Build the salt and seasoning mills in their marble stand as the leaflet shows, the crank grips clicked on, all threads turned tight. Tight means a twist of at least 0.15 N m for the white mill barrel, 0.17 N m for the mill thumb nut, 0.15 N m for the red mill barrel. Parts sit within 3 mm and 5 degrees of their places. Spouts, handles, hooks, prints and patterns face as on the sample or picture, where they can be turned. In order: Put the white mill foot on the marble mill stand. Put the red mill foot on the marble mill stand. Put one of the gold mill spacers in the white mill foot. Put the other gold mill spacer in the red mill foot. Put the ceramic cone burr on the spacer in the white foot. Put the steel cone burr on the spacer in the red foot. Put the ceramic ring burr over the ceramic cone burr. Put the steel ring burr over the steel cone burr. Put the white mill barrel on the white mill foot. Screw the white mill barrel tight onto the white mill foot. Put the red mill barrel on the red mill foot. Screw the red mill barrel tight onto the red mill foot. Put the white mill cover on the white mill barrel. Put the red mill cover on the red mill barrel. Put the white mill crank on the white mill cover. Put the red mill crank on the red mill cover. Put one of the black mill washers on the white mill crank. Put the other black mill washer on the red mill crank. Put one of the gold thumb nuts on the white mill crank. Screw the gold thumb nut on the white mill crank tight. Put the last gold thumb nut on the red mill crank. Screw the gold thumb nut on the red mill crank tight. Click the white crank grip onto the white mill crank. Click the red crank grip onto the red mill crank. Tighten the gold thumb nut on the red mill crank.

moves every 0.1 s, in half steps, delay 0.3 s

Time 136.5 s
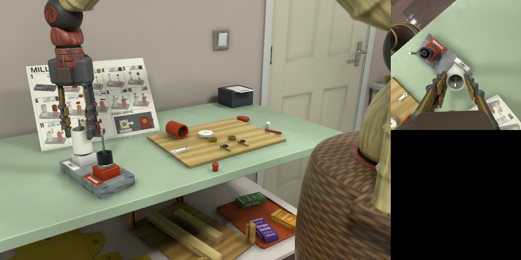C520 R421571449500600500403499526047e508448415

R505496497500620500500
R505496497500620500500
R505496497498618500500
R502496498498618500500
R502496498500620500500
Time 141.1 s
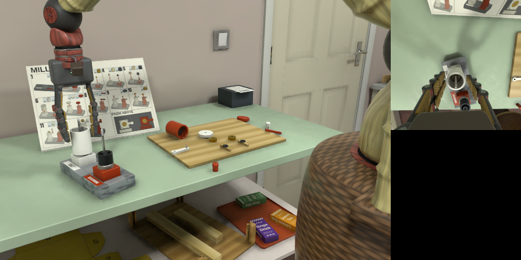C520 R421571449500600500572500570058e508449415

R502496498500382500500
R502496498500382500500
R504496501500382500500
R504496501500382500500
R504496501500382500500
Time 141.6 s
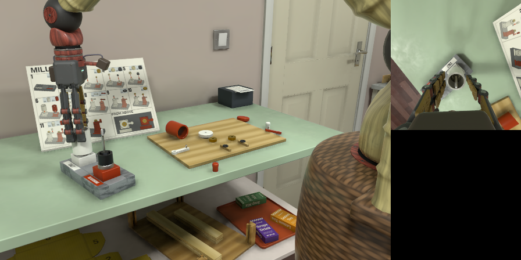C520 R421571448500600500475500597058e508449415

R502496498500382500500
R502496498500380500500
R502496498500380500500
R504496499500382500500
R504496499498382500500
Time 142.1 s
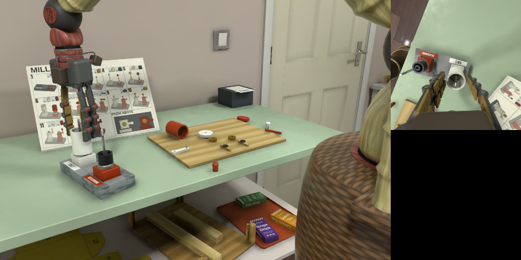C520 R421571448500600500404500527058e508449415

R504496499498382500500
R502496500500382502500
R502496500500406502500
R504496499500450500500
R504496499
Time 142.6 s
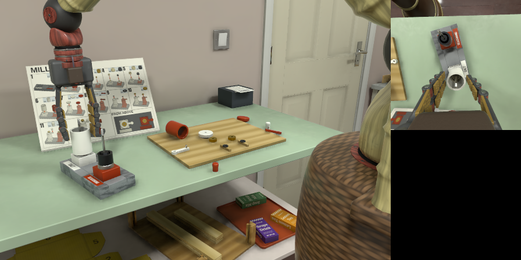C520 R421571449500600500428500431058e508449415

hold
hold
R504496499500500500487
hold
hold
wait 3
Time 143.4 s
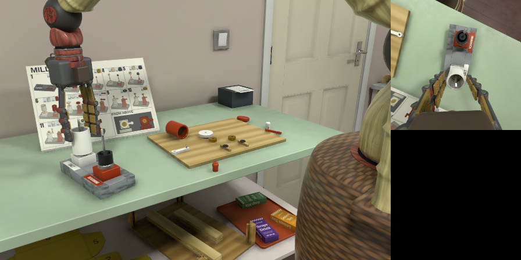C520 R421571448500600500445500416058e508449415

hold
hold
R502496500500526502500
R502496500500570502500
R502496500500604500500
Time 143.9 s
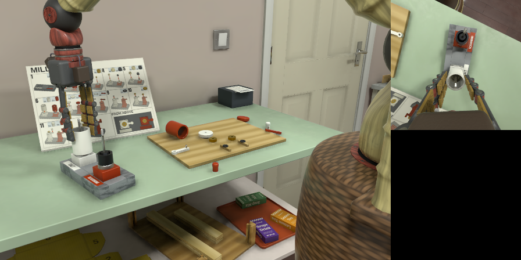C520 R421571448500600500445500416046e508449415

R502496498500616500500
R504496499500618500500
R504496499502620500500
R504496501502620500500
R504496499500618500500
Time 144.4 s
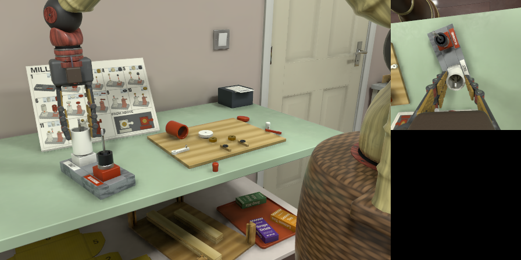C520 R421571448500600500401500484046e508449415

R504496499500618500500
R504496499500620500500
R504496499500620500500
R504496499500618500500
R504496499500618500500
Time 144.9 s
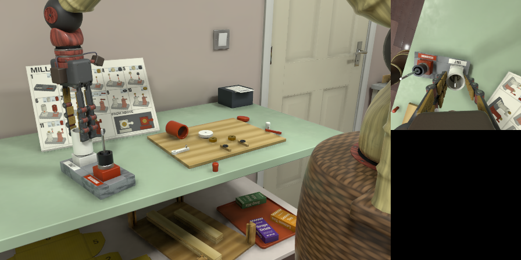C520 R421571448500600500429500570046e508449415

R504496499500618500500
R502496498500620500500
R502496498500620500500
R502496498500618500500
R504496499500618500500
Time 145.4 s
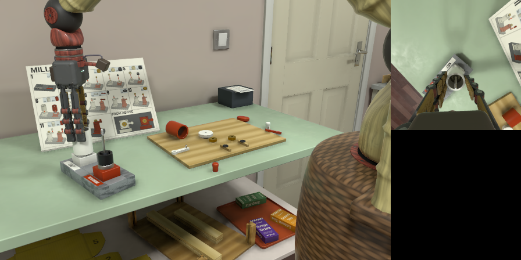C520 R421571449500600500535500594046e508449415

R504496499500618500500
R502496498500620500500
R502496498500620500500
R502496498500618500500
R502496498502618500500
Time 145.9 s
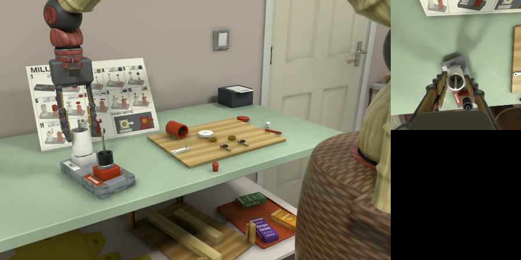C520 R421571449500600500596500527046e508450415

R502496498502618500500
R502496498500618500500
R502496500500618502500
R502498500500620502500
R504498499500620500500
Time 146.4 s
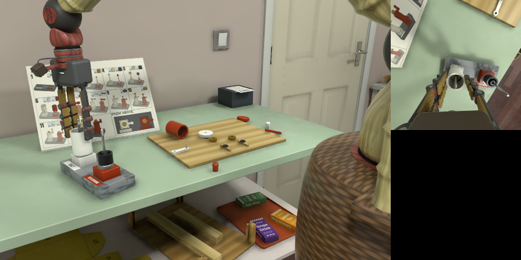C520 R421571448500600500572500430046e508450415

R502496498500594500500
R502496498500550500500
hold
hold
hold
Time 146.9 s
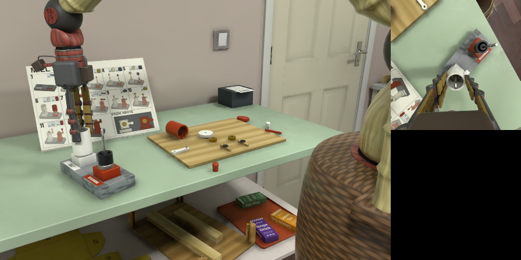C520 R421571448500600500485500401046e508450415

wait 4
R502494498500500500511
hold
hold
hold
R504496499
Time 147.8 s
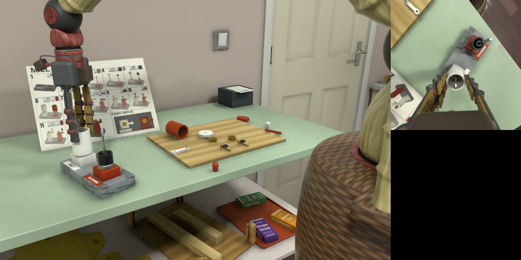C520 R421571448500600500484500401046e508450415

hold
R504498501500474500500
R504496501500430500500
R504496499500396500500
R504496499500384502500
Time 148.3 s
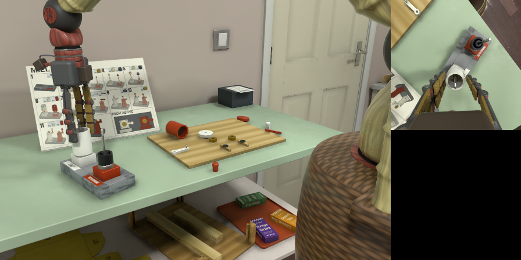C520 R421571448500600500485500401058e508450415

R504496499500382500500
R504496501500380500500
R502496498498380500500
R502498498498382500500
R502496498500382500500
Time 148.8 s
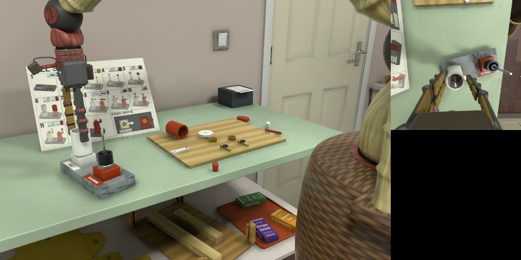C520 R421571448500600501570500428058e508450415

R504496499500382500500
R504496499500382500500
R504496501500382500500
R504496501500380500500
R502496500500380500500
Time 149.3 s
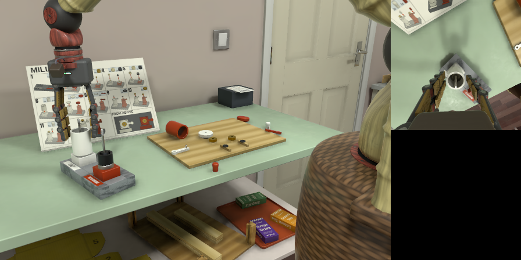C520 R421571448500600500597500525058e508450415

R502496498500382500500
R502496498500382500500
R504496499498382500500
R504496499498380500500
R504496501500382500500
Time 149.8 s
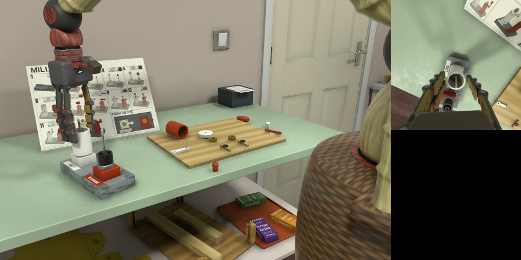C520 R421571448500600500527500596058e508450415

R502496500500382502500
R502496498500382502500
R502494498500380500500
R504494499500380500500
R502496498500382500500
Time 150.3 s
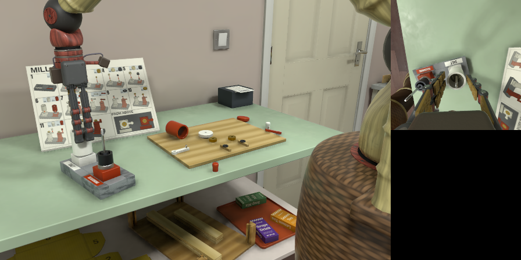C520 R421571448500600500430500572058e508450415

R504498501500382500500
R502496498500382500500
R504496499500382502500
R502494498500382502500
R504496501500406500500
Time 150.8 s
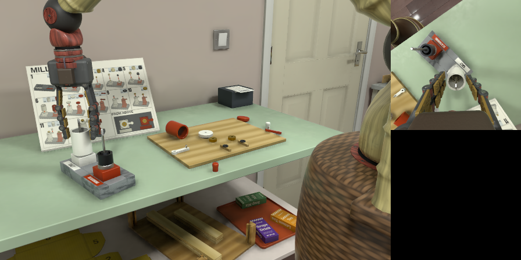C520 R421571448500600500406501466058e508451415

R502496500500450500500
hold
hold
hold
R504494499500500500487
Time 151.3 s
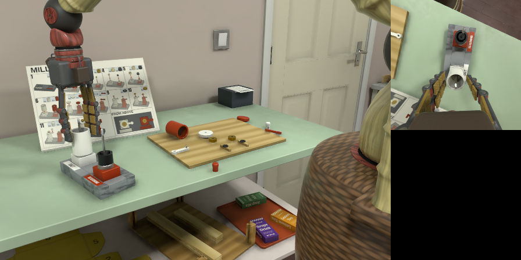C520 R421571448500600500445500416058e508450415

hold
hold
hold
hold
hold
hold
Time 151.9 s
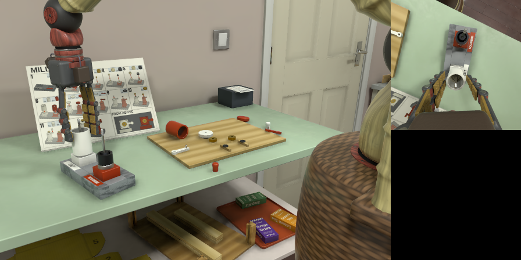C520 R421571448500600500445500416053e509450415

hold
R502496498500526500500
R502496498500570500500
R502498498500604500500
R502498498500616500500
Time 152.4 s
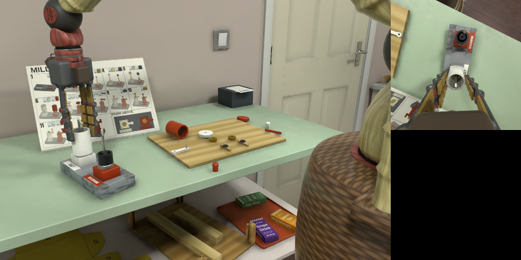C520 R421571448500600500444500417046e508450415

R502498498500618500500
R502496498500620500500
R502496500500620500500
R502496500500620500500
R502496500500618500500
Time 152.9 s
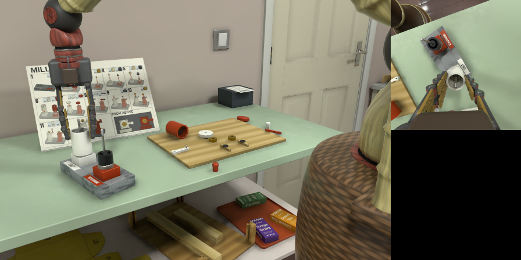C520 R421571448500600500400500494046e508451415

R502496500500618500500
R502496500500618500500
R504496501500620500500
R504496501500620500500
R504496501500618500500
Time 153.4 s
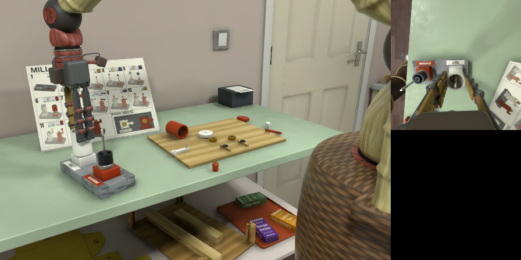C520 R421571448500600500445500583046e508451415

R504496501502618500500
R504496499502618500500
R504496499500620500500
R504496499500620500500
R504496501500618500500
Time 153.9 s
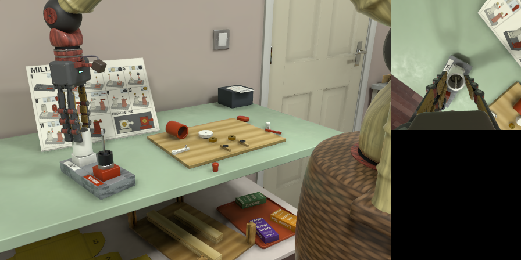C520 R421571449500600501554500584046e508451415

R504496499502618502500
R504496499502618502500
R504496499500620500500
R502496498500620500500
R502496498500618500500
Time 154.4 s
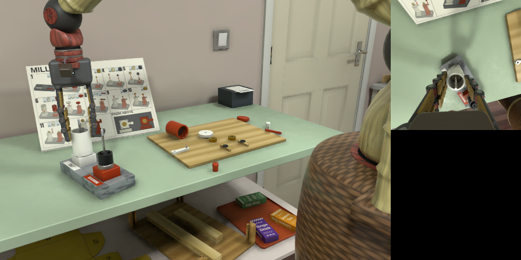C520 R421571449500600501600500506046e509451415

R503496497500618502500
R502496498500618502500
R502496498500620500500
R502498498500620500500
R502498498500594500500
